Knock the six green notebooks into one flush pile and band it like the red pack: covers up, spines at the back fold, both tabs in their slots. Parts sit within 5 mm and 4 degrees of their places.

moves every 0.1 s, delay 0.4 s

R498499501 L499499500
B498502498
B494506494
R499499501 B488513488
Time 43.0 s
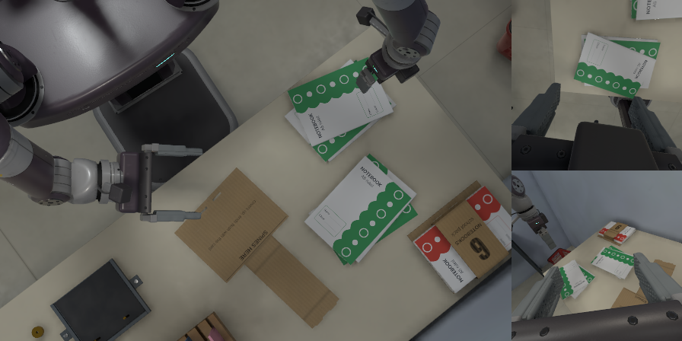C584 R477746271593536501497509400094e408661290 L564787331500600500416500445094e525674345

B482520482
B476526476
B470532470
B466538466
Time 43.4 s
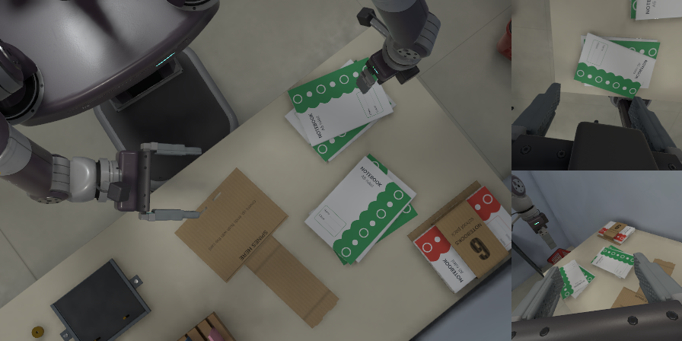C584 R476746272593536499496509400094e408661294 L564787331500600500415501447094e525674347

B462543462
B459546458
L500500501 B457549454
B455552453
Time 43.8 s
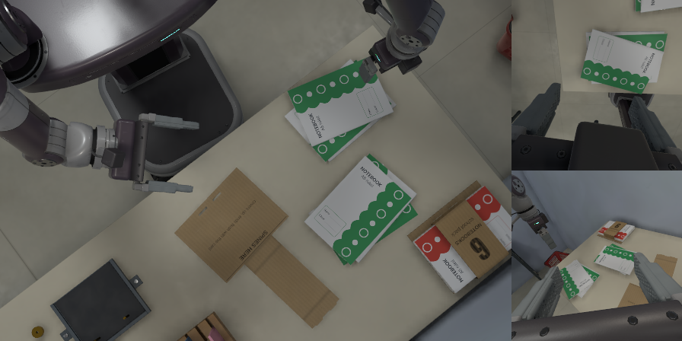C584 R474746286593536491487509401094e408661312 L566787337500600500411500454094e529674355

B453554452
B452554451
B453554451
B454553452
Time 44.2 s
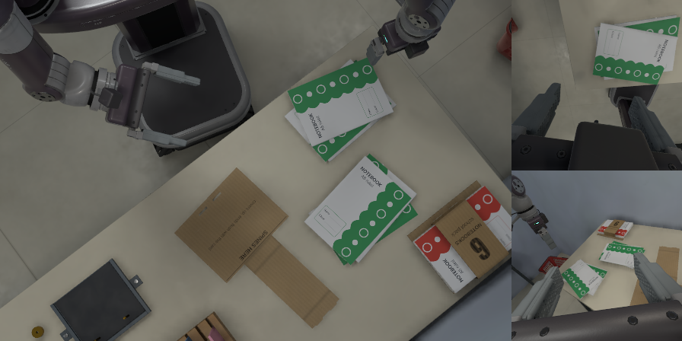C584 R473746306591536479475509404094e411661341 L571787345500600500406500466094e537674367

B456550454
B458547457
B461544460
B465539464
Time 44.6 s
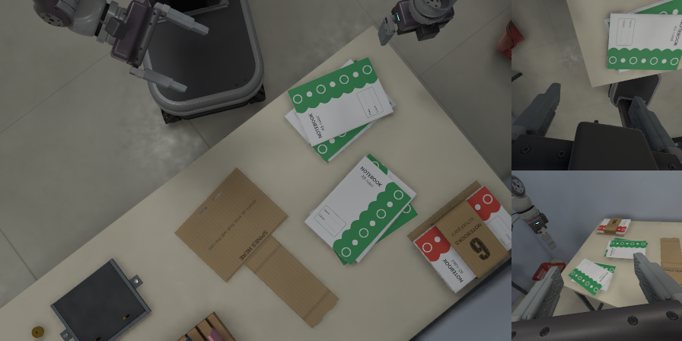C584 R476746329587536466461508408094e418661371 L578787353500600500402500480094e547674380

B470534469
B475528475
B480521480
B486515486
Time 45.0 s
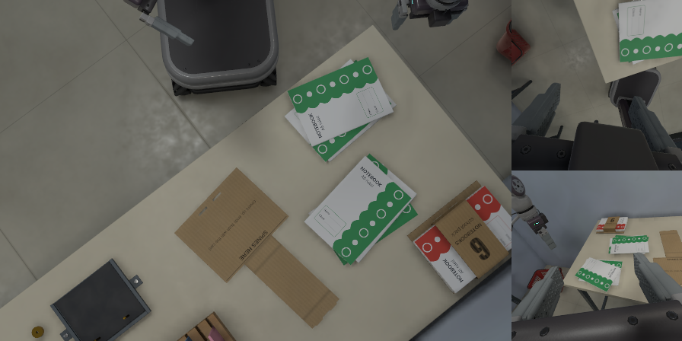C584 R480746347582536456450508414094e428661396 L584787359500600500400500491094e556674389

B492508492
hold
hold
hold
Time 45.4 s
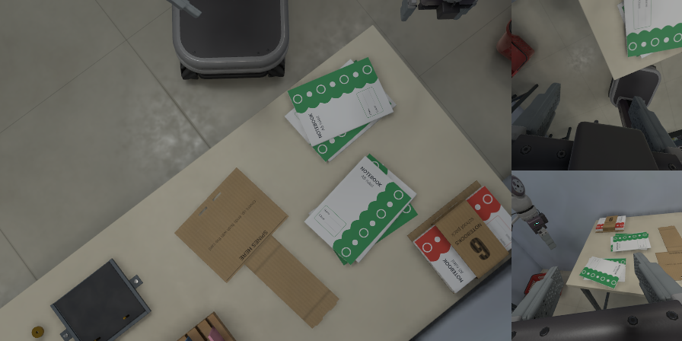C584 R483746356580536451445508417094e434661408 L588787361500600500400500498094e562674393

hold
hold
hold
hold
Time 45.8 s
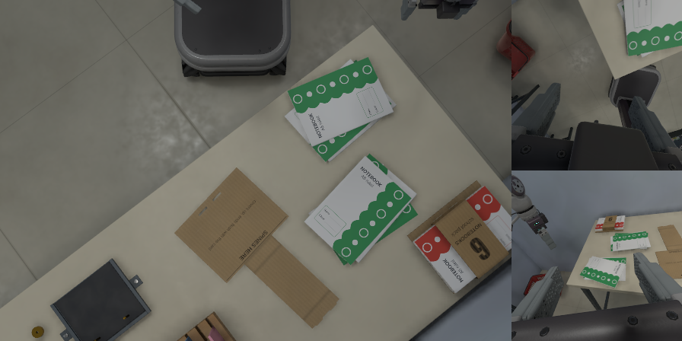C584 R482746356579536451445509417094e434661409 L587787361500600500400500498094e562674394

hold
hold
R494512492504503498500 L503493488494501495500
R490525482509506496500 L509486474487503490500
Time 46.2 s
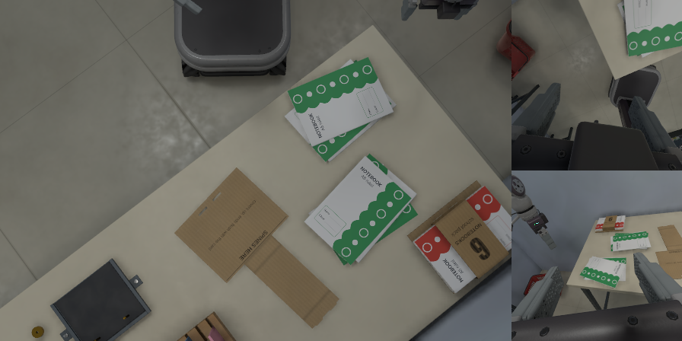C584 R483746356579536451445509417094e434661409 L588787361500600500400500498094e562674394

R486536472515510492500 L514479460480503486500
R483540468519514487500 L518473453476503483500
R483538470521517483500 L520466450474503482500
R483533474521518482500 L519461452474503481500
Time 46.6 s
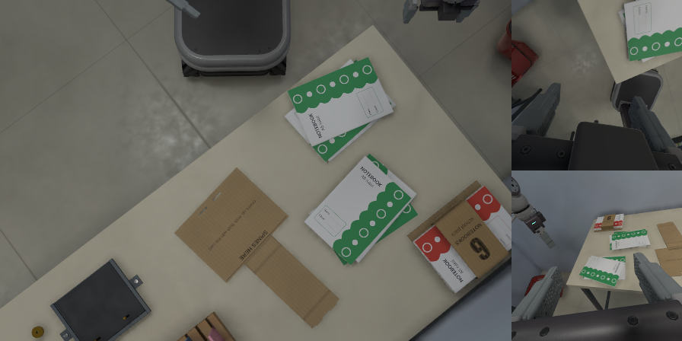C584 R481751353578537450442515420094e434665403 L590784356507599491400507500094e560672394

R483531479520518481500 L517454457473501481500
R482531481519518480500 L513450463473498483500
R482529482519518479500 L507453481478489489500
R483523483518518478500 L501463502485479497500
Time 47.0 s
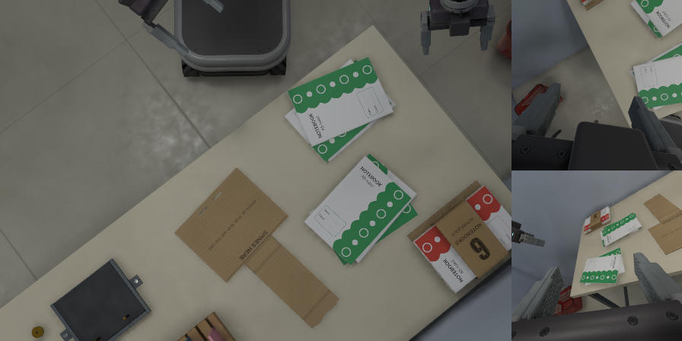C584 R475767340575535444435550443094e431680386 L598772335529586457405531497094e556669397

R485507484516517476500 L494480521493474505500e480486510
R488491486514516474500 L488497532498473512500
R490481487513515472500 L486511536501474517500
R491479488511514473500 L486521534503475520500
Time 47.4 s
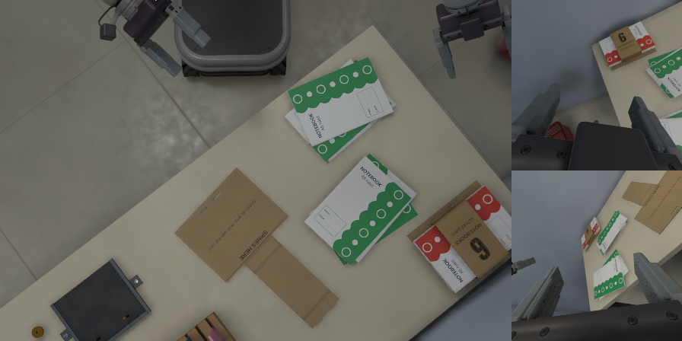C584 R468779332570529435445580476094e427694376 L601753326549564441413541472094e550664400

R493483490508511478500 L481526528503477523500
R495487493506508484500 L475525522502479525500
R497493497503504491500 L475519515500484521500
R498497500 L479513509499490516500
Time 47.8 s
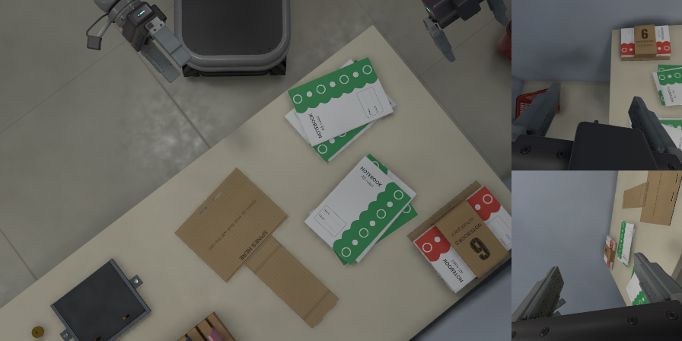C584 R463774326564516425478598502094e426697375 L596756339553575460423523441094e546660402

L487506505499495509500
L494502502
hold
hold
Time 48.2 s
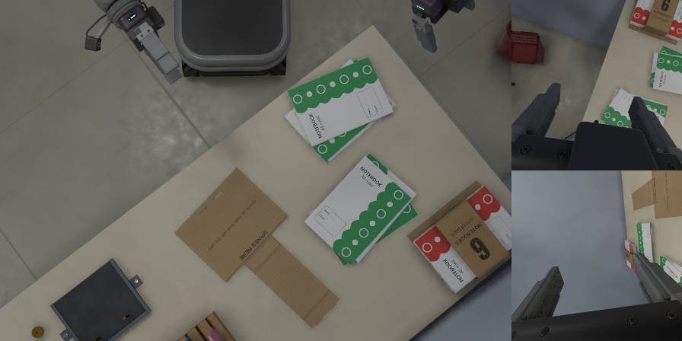C584 R462771324561510421494599508094e426696374 L587764346537588471435502424094e546659401

hold
hold
R499498502 L499499502
L499498503
hold
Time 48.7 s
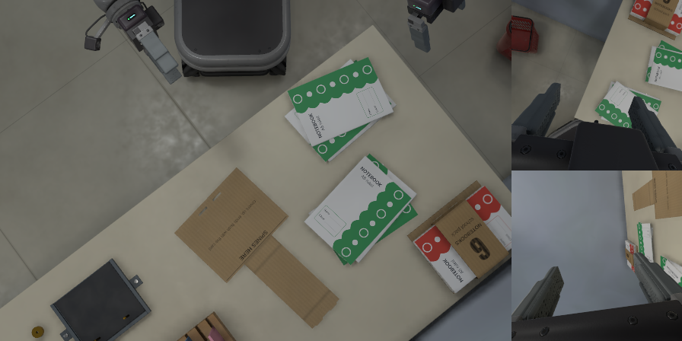C584 R462771324561510421494599508094e426697374 L586765346535589471436500423094e546659400

hold
hold
R500500501 L500501501
R500504501e500505497 L500504501e501505499
R499509501e500510497 L499509501e500510499
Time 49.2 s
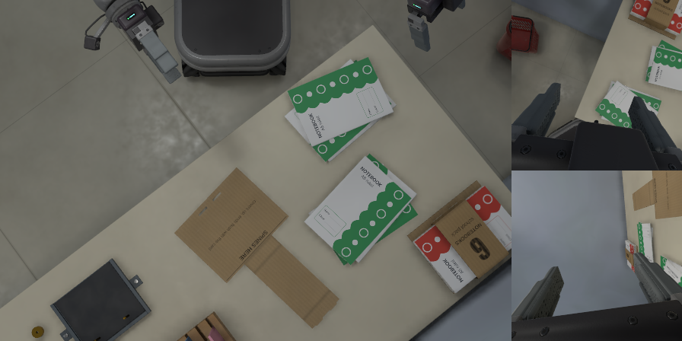C584 R462770324561510421494599508094e426696374 L585765346535589471436500423094e546658401

R499515502e500516499 L499514501e500516500
R499518501e500520500 L499519501e500520500
R500523501e500524500 L500523502e501524499
R500527501e500528498 L500527502e502526497
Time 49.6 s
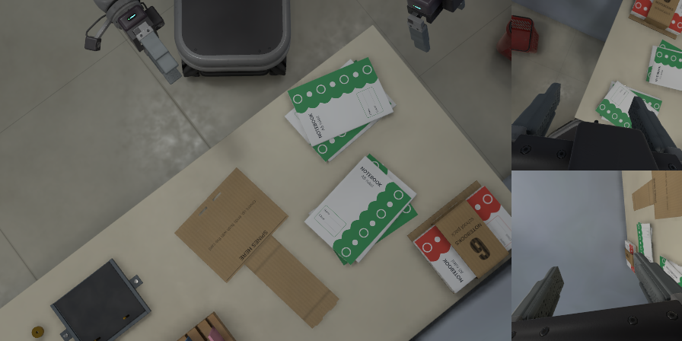C584 R462773324561510421494599508094e426698374 L586767346535589471436500423094e547661400

R500527501e500528498 L499528501e502526496
R499524501e500525499 L499525501e501525498
R499522501e500522500 L499521501e500523500
R499521502e500522500 L500520502e500522501
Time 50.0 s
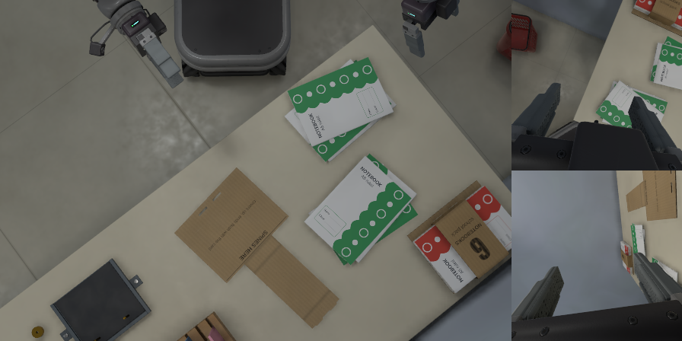C584 R462783324561510421494599508094e426708373 L586777346535589471436500423094e547670400

R500521502e500522500 L499521502e500523500
R500523501e500524500 L499524501e500524499
R500523500e500524500 L499523501e500524499
R499522501e500523500 L500522501e500523500
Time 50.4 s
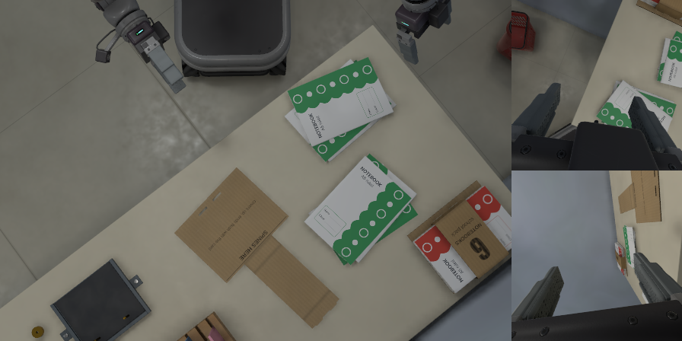C584 R462793324561510421494599508094e426719373 L586787346535589471436500423094e547680399

R499522501e500523500 L500521501e500523500
R500521501e500522500 L500521501e500523500
R500522501e500523500 L499522501e500523500
R500522501e500523500 L499522501e500524499
